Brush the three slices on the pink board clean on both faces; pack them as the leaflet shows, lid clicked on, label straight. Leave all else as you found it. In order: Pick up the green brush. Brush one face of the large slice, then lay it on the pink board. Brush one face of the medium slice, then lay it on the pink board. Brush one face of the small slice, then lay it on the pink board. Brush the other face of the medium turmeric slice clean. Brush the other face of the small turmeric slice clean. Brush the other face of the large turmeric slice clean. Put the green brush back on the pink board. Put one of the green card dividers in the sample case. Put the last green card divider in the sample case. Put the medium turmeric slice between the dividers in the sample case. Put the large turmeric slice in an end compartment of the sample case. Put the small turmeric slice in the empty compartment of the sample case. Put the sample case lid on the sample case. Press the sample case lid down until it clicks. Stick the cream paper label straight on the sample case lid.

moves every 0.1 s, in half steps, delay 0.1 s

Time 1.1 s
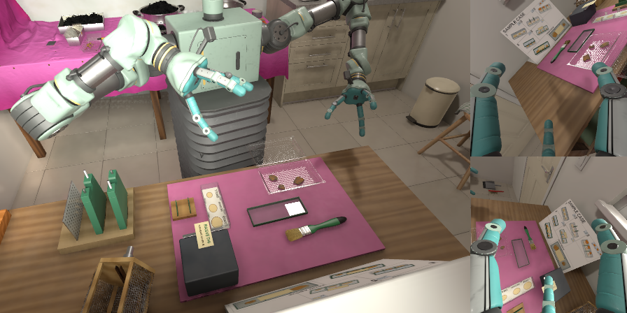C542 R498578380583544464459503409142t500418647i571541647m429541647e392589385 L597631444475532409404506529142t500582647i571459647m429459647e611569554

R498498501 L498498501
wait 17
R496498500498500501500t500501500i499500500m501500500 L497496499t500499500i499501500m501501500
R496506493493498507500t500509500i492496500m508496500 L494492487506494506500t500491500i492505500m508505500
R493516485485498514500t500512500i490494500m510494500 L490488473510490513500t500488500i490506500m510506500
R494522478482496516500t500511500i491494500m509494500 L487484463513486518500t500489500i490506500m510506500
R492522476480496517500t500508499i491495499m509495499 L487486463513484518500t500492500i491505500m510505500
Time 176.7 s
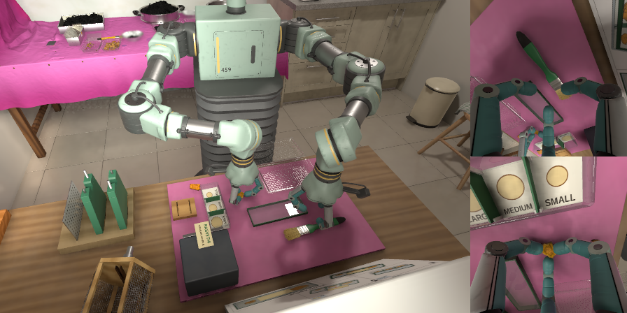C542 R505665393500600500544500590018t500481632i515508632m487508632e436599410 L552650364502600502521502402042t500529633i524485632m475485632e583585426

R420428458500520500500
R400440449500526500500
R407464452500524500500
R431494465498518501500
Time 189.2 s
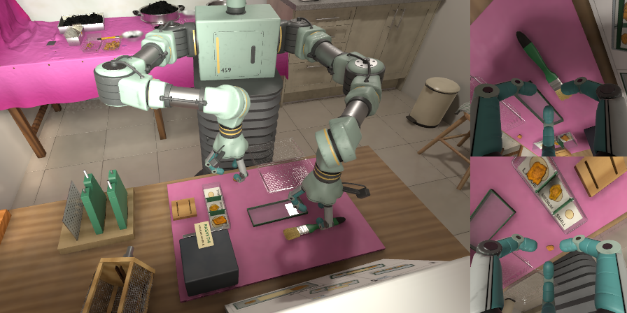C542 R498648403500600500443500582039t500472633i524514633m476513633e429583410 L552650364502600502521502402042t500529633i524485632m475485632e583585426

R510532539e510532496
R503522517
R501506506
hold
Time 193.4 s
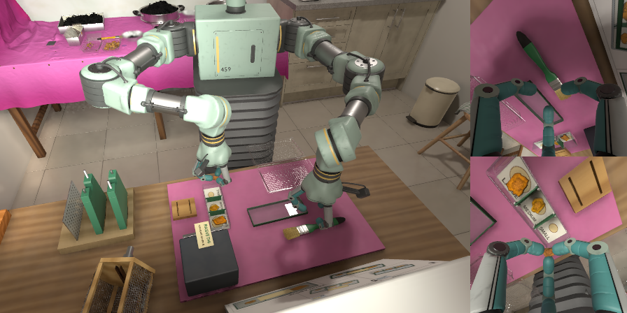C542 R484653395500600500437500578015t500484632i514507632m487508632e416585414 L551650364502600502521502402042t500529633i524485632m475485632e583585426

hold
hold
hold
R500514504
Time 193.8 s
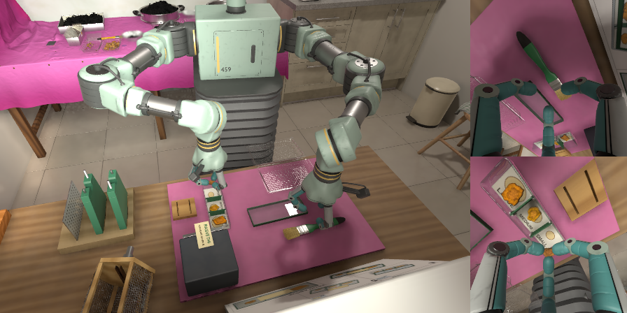C542 R483655394500600500437500578015t500484632i514507632m487508632e416585414 L552650364502600502521502402042t500529633i524485632m475485632e583585426

R502530503498500501500
R502538503
R501530502
R499516503
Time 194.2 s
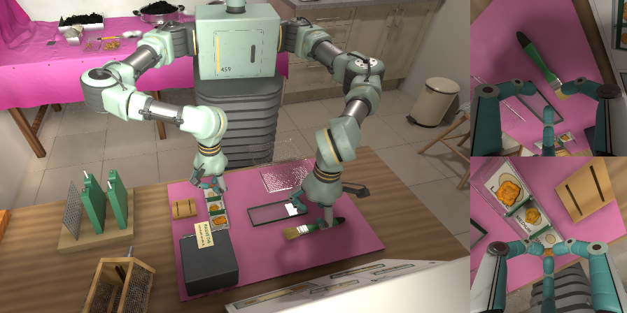C542 R483660394500600500437500578015t500484632i514507632m487508632e417588414 L552650364502600502521502402042t500529633i524485632m475485632e583585426

R499506503
hold
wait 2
Lt500502502i502499502m498499502
Rt500501500i495500498 Lt500513510i512493510m488493510
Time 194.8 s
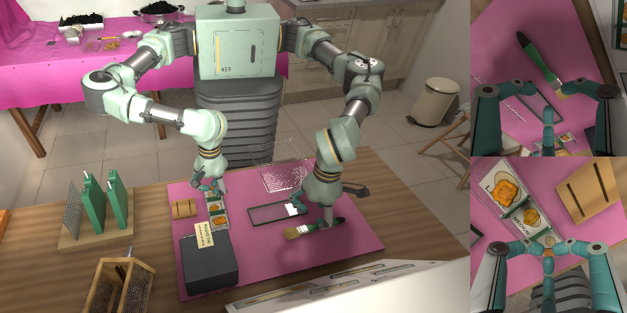C542 R483661394500600500437500578015t500484632i514507632m487508632e416589414 L552650364502600502521502402042t500530633i525485632m475485633e583585426

Lt500529515i529484516m471484516
Lt500541513i538478513m462478513
Lt500539505i535480505m466480505
Lt500526499i522487499m478487499
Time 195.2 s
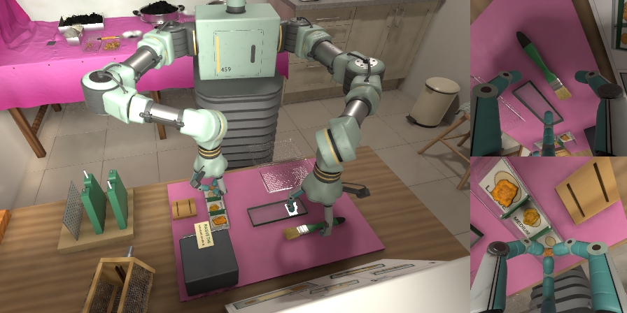C542 R483661394500600500437500578015t500484632i513508632m487507632e416589414 L552650364502600502521502402124t500569649i561465649m439465649e583585426

Lt500513498
Rm505497496 Lm496498499
hold
Ri498500499m503498498 L498496504500506500500t500488500i493504500m507504500
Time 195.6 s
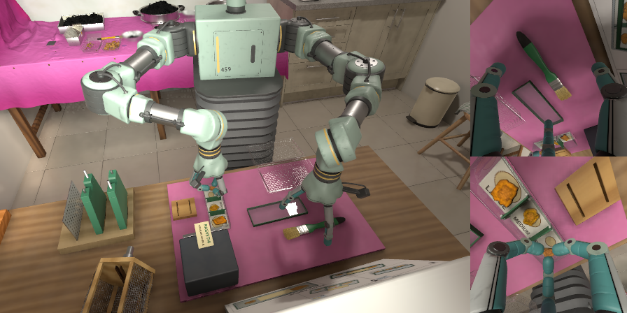C542 R483661394500600500437500578015t500483632i513508632m486507632e416589414 L552650364502600502521502402142t500582647i571459647m429459647e583585426

Rt500500499i501500500m501500500 L496496505500516500500t500487500i490506500m510506500
Rt500498500i502501500m499501500 L491496505500528500500i491506500m509506500
Rt500497500i503502500m497502500 L488494507500538500500t500493499i491505499m509505499
Rt500495500i504502500m496502500 L486494508499544503500t500494499i491505499m509505499
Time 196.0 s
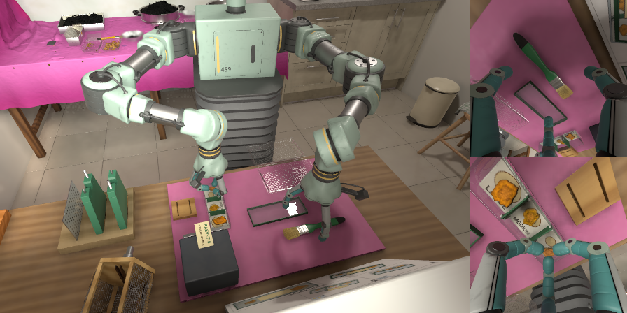C542 R483661394500600500437500578018t500482632i514508632m486508632e416589414 L550650365502600502508502400122t500569647i560465647m440465647e583584426

Rt500495500i506503500m494504500 L486492508499548503500t500495500i491505500m509505500
R501486502 L486494508499548503500t500494500i496503500m504502500
R501464502t500498501i504502501 L486494508501548502500t500499500m502501500
R496440500493500497500i502501501 L486494508500548500500t500500501i494504500m506504500
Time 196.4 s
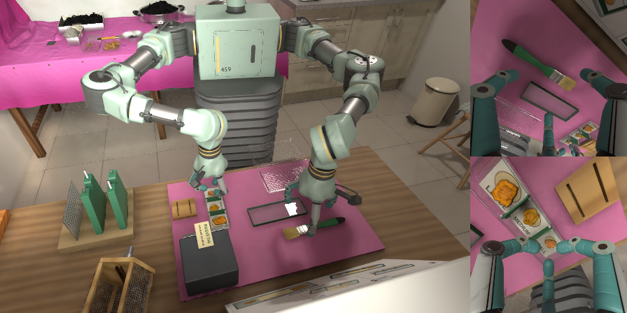C542 R483660394500600500437500578029t500477632i520511632m480511632e416588414 L548649366501600502479502402106t500562647i552470647m447470647e583583426

R482422497479500492500 L486494508500548500500t500501500i499501500m501501500
R469416496468500489500 L486494508500548500500i499500500m501501500
R464418494459500487500 L485494509501548502500t500494500i496502500m504502500
R463422493459500487500 L485494507499548503500t500496500i501499500m499499500
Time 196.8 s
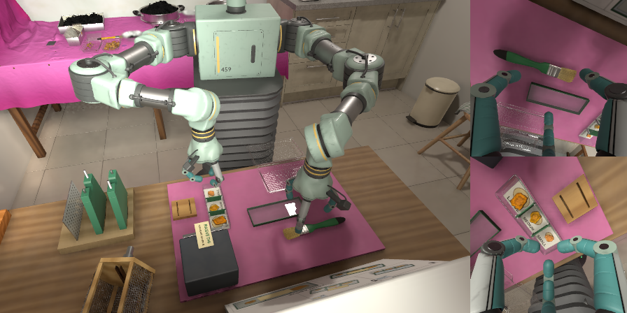C542 R479646392505599484438516577031t500477633i520512633m480512632e408581418 L545649367501600502451502413102t500562647i550471647m450471647e582582426

R464426492458500486500 L485494507499548503500
R464428492458500486500 L488494507498546501500
R464430492458500486500 L486494508500546500500
R464432492459500487500 L488494507500548500500
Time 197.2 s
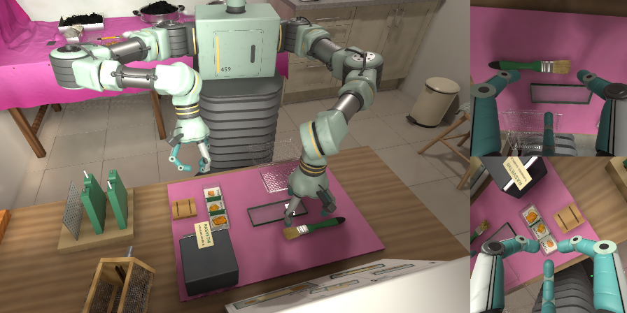C542 R473634390514590460440540570031t500477633i520512633m480512632e395577425 L543648367501600501428501430101t500559647i551471647m449471647e581581426

R464432492459500487500 L486496508501548502500
R470438493462500488500 L488496507501548502500
R475448494468500489500 L486496508501548502500
R483464496477500493500 L485494507498548501500
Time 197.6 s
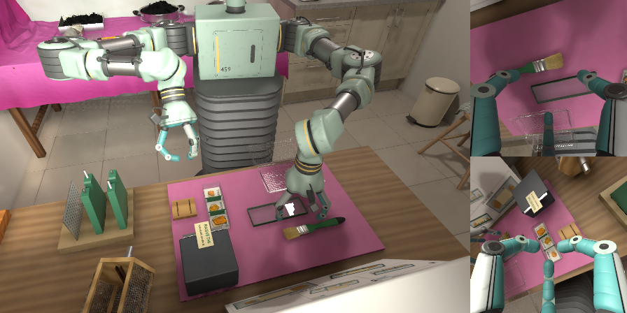C542 R467623387520578440444559558031t500477633i520512633m480512632e386576433 L540648368501600502411501454101t500559647i551471647m449470647e580580425

L488494507498548501500
R498492501 L488494507498546501500
L488496507501548502500
L488496507501548502500
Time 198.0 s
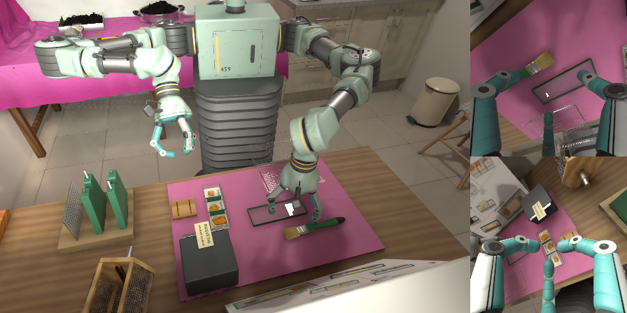C542 R466620387522574436445563555031t500477633i520512633m480512632e384576434 L538647369500600501402501482101t500559647i551471647m449470647e579579425

L488496507500548500500
L488496507500546500500
L486496508500548500500
L486496508501548502500
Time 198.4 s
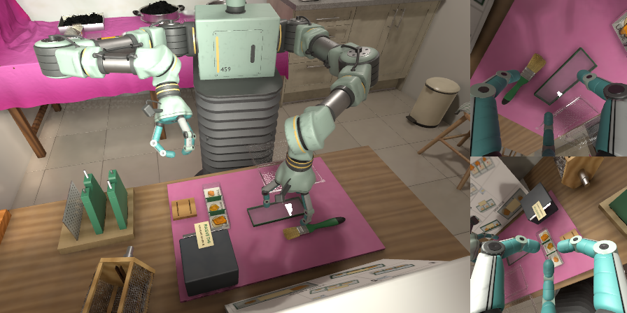C542 R466620387521574436445563555031t500477633i520512633m480512632e384576434 L535647370501600501401500511101t500559647i551471647m449470647e578578425

L486496508499548503500
L488496507498546501500
L488496507498546501500
L488496507500548500500
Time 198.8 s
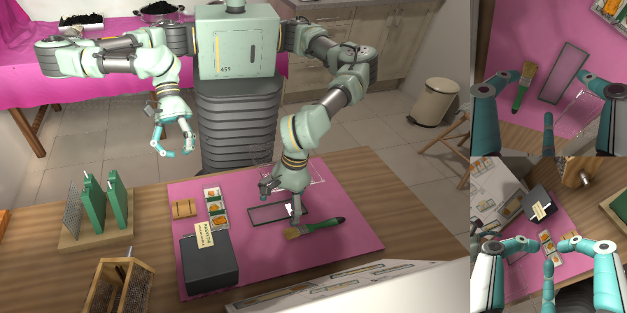C542 R466620387521574437445563555031t500477633i520512633m480512632e384576434 L533647370500600501408500539101t500559647i551471647m449470647e577577425

L486496508500548500500
L488496507500548500500
L488496507498548501500
L488498507501548502500
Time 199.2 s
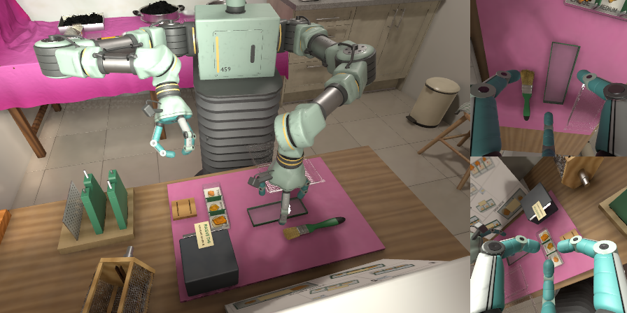C542 R466621387521574437445563555031t500477633i520512633m480512632e384576434 L530647371500600500423500564101t500559647i551471647m449470647e575576424

L486498508501548502500
L486500508500548500500
L486500508498548501500
L488502507498546501500
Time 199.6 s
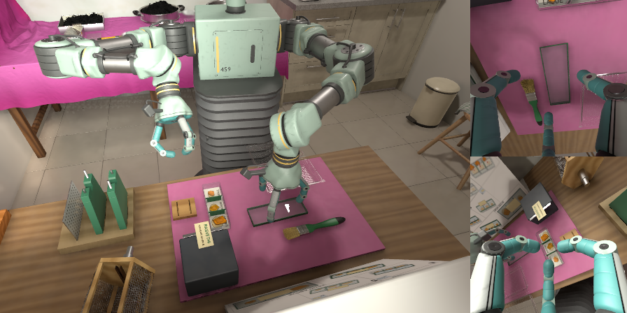C542 R466621387521574437445563555031t500477633i520512633m480512632e384576434 L527647372500600501445500584101t500559647i551471647m449470647e574575424

L488502507500546500500
L490508506500542500500
L493518507500534500500
L496522505500520500500
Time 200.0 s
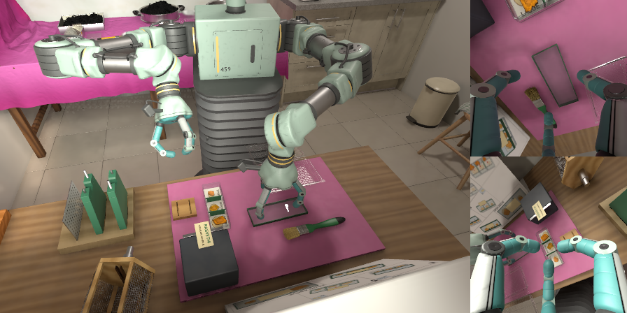C542 R466620387521574437445563555031t500477633i520512633m480512632e384576434 L525649373500600500468500595101t500559647i551471647m449470647e572576424

L499516506500510500500
L499504503
hold
hold
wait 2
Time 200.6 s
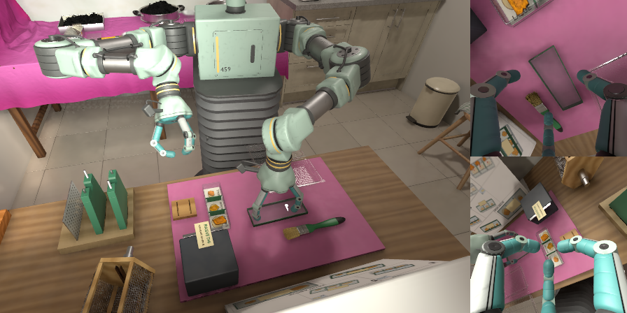C542 R466621387521574436445563555031t500477633i520512633m480512632e384576434 L525651373500600501472499596101t500559647i551471647m449470647e572577424

hold
R504498502 L504496502
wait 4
L501522502e496528498
L501546502498500501500
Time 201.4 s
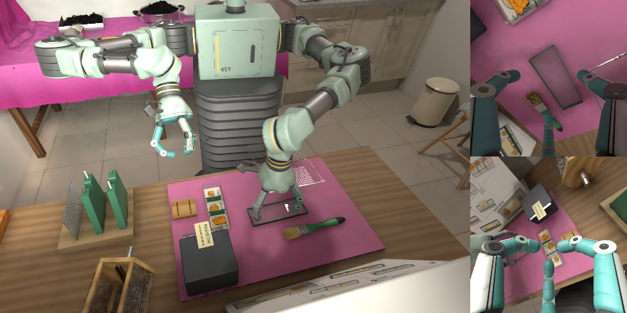C542 R466621387521574437445563555031t500477633i520512633m480512632e384576434 L525651373500600500472500596101t500559647i551471647m449470647e572578424

L499564503
L501560502
L501548502
L502534503
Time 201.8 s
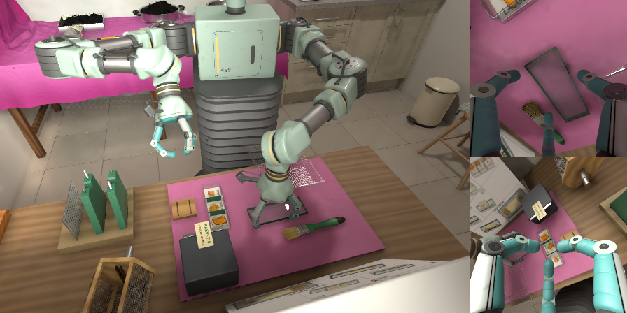C542 R466621387521574437445563555031t500477633i520512633m480512632e384576434 L525662373500600500472500596101t500559647i551471647m449470647e572585423

L500518504
hold
hold
hold
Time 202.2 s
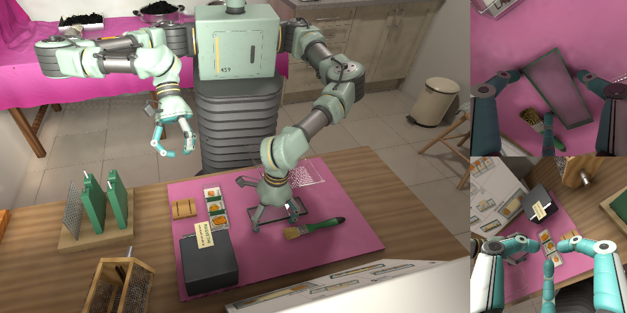C542 R466621387521574436445563555031t500477633i520512633m480512632e384576434 L525664373500600500472500596102t500559647i551470647m449470647e572587423

Lt500497500i497502500m504502500
Lt500496500i496503500m504503500
Lt500496500
Lt500497500m505503500
Li496503500
Lt500498500i496503500m505503500
Lt500503500i495503500m505503500
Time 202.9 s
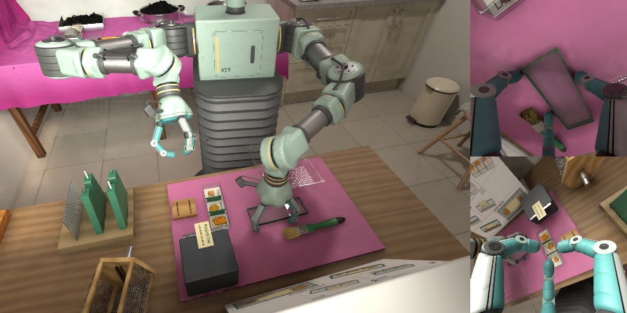C542 R466621387521574437445563555031t500477633i520512633m480512632e384576434 L525664373500600499472500596094t500555647i547473646m452473646e572587423

hold
Li495502500m505503500
Li495502500m505503500
hold
Li495503501m505503501
Lm505503501
hold
Li496502500
hold
Lm504502500
Li496502500m501500500
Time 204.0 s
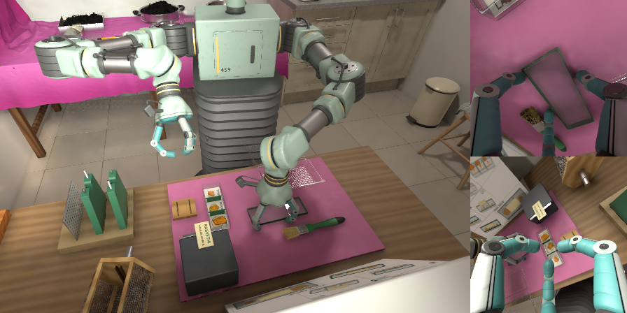C542 R466621387521574436445563555031t500477633i520512633m480512632e384576434 L525664373500600499472501596089t500558647i543475647m455475647e572587423

Li496502500
hold
Lm501500500
Li496503500m501500500
hold
Lt500498500i499501500
Lt500493500i494504499m507504500
Lt500488500i488507498m513507499
Lt500486499i484509497m517509498
Lt500489499m517510498
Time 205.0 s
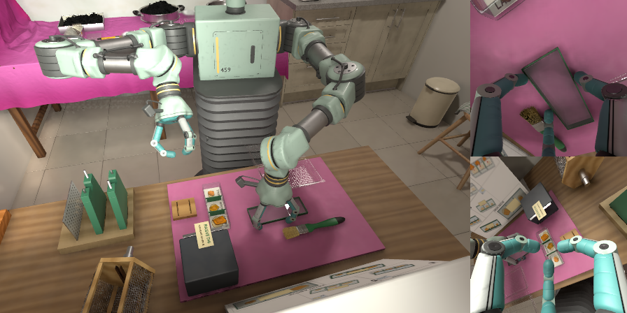C542 R466621387521574436445563555031t500477633i520512633m480512632e384576434 L525664373500600499472501596078t500552647i536478646m459476646e572587423

R498496501 L500496504501498502500t500485498i487511497m512508498
R481496500499500503500 L498474504500496500500t500484498i488512497
R461496498499502506500 L495450503500490500500i489513497m507507499
R437496497498502508500 L483440503500478500500t500486498m506507499
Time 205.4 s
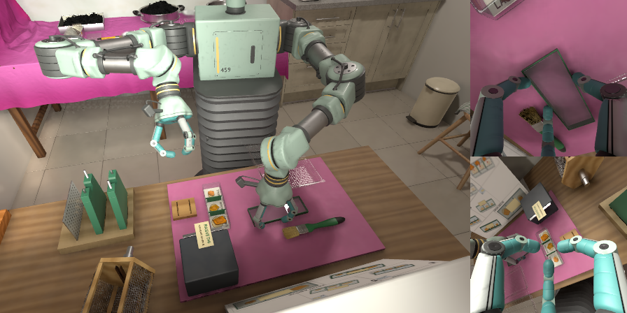C542 R464621386521574436445563555031t500477633i520512633m480512632e382577436 L525663373500600500471500596070t500551647i532478646m467479646e572585423

R425498497498504508500 L474448507500464500500i491514497
R427498496498502508500 L466464507500456500500
R441498496497502507500 L465472505500454500500i492515497m505508498
R466496498 L465478505500452500500
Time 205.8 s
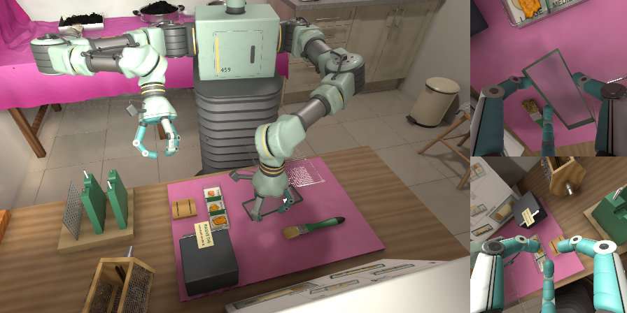C542 R452621385516574435443561555031t500477633i520512633m480512632e374578445 L520655373500600500452500588070t500551647i533479646m467479646e568581423

R487496501499502503500 L465480505500452500500
L465482505498452501500i492514496m503507498
R504498502 L465482505498454501500
L466484507498454501500i492514496m502507499
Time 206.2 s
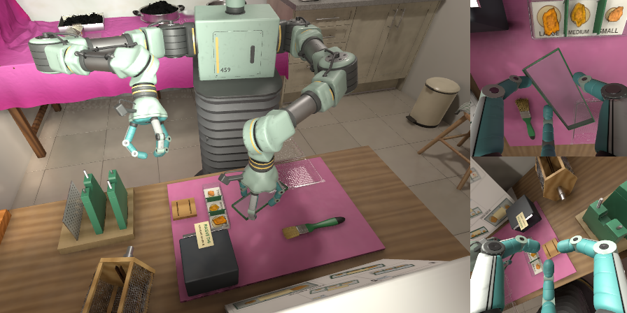C542 R448620385515574435442560555031t500477633i520512633m480512632e374578446 L514652373500600500429500570070t500552647i533480646m467480646e563580422

L464484506500454500500
L464486506500452500500
L464486506500452500500
L465488508500452500500m502507499
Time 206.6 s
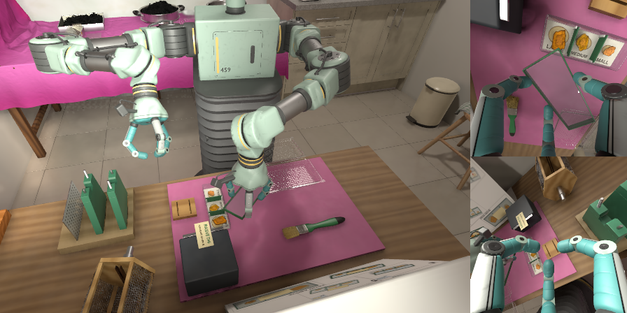C542 R449621385515574435442560555031t500477633i520512633m480512632e374579446 L507649374500600500412500547070t500552647i533480646m467480646e558579422

L465488508500454500500
L465490505498454501500
L465490505498454501500i492513497m501508499
L465494505498452501500
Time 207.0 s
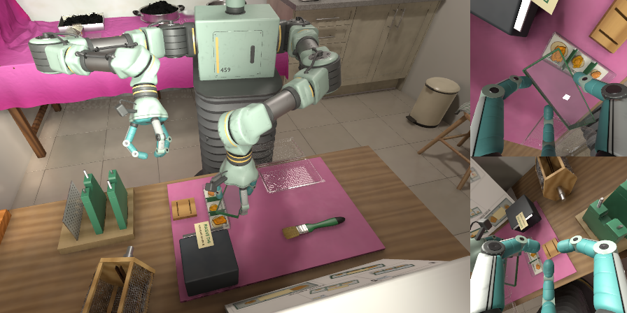C542 R449621385515574435442560555031t500477633i520512633m480512632e374579446 L500648374500600500402500520070t500552646i533480646m466481646e552579422

L465496508500452500500
L465500508500452500500
L466502507500456500500
L474514504500466500500
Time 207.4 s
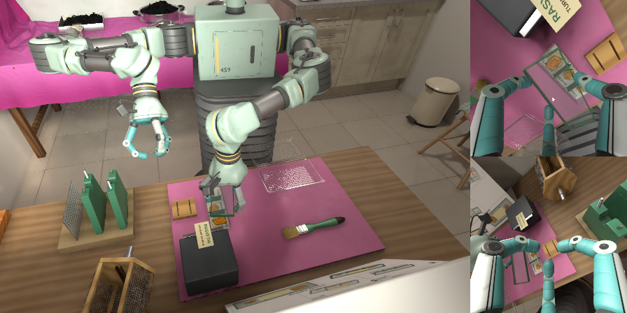C542 R449621385515574435442560555031t500477633i520512633m480512632e374579445 L494648375500600500400500491070t500552646i533480646m466481646e546580422

L484524505501478502500
L495522503500488500500
hold
L501500502498498501500
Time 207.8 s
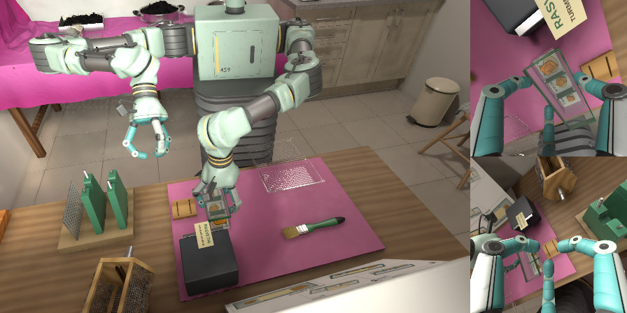C542 R449621385515574435442560555031t500477633i520512633m480512632e374578445 L491652375500600500403500478070t500553646i533480646m466481646e543583422

L502498503
hold
hold
L510508508492502510500e542520495
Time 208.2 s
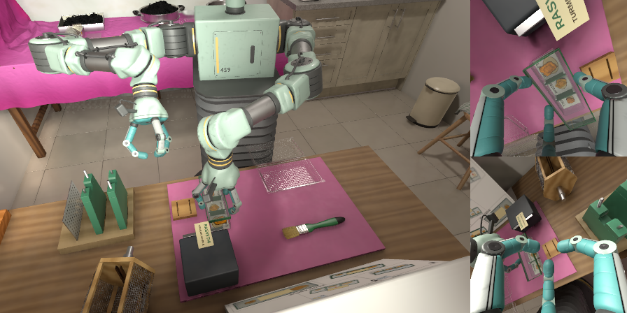C542 R449621385515574435442560555031t500477633i520512633m480512632e374578445 L491652375500600500403500477070t500553646i533480646m466481646e544583422

L516518514485504518500
L517524513485504518500
L510520508
R502496503 L503516505
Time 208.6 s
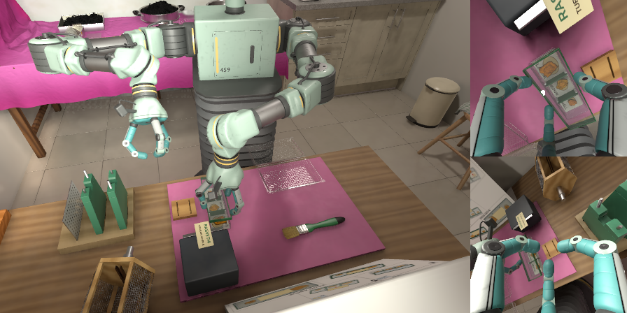C542 R449621385515574435442560555031t500477633i520512633m480512632e374578445 L493655376492599493403490479070t500553646i533480646m466481646e555588421

L497512502498500501500
L496506498
L495502491499500498500
L496498490503500486500
